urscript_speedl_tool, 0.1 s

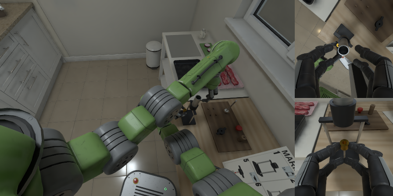R 213 736 401, 84 53 6, 8 0 -100, 13, tips 18 -13 146, 18 16 146, -18 6 143, -18 -6 143. L 271 553 404, 0 100 0, 69 0 -73, 46, tips 18 31 146, 18 -31 146, -18 -31 146, -18 31 146. Base. Camera 829, 0 82 57, 100 0 0

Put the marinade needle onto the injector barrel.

speedl(in_tool([0.037, -0.001, 0.047, 0.00, 0.04, -0.01]), a=5) # right
rq_move(255) # right
set_thumb([0.000, 0.000, 0.000]) # right
set_index([0.000, 0.000, 0.000]) # right
set_middle([0.000, 0.000, 0.000]) # right
set_ring([0.000, 0.000, 0.000]) # right
speedl(in_tool([-0.001, -0.004, 0.086, 0.00, 0.00, -0.95]), a=5) # left
rq_move(202) # left
set_thumb([0.000, -0.044, 0.000]) # left
set_index([0.000, 0.043, 0.000]) # left
set_middle([0.000, 0.043, 0.000]) # left
set_ring([0.000, -0.038, 0.000]) # left
set_base([0.000, 0.000, 0.00])
